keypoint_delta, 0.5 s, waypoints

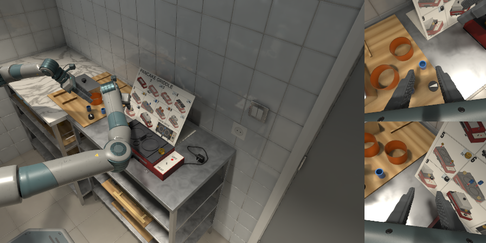R -278 845 1104, 6 80 59, 100 -2 -6, 48. L -482 841 1168, 55 81 20, 36 -2 -93, 48. Base. Camera 981, 3 65 76, 100 -5 0

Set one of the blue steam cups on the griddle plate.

R435526539482477519482476537 L445571517525473553497474538 B500500500
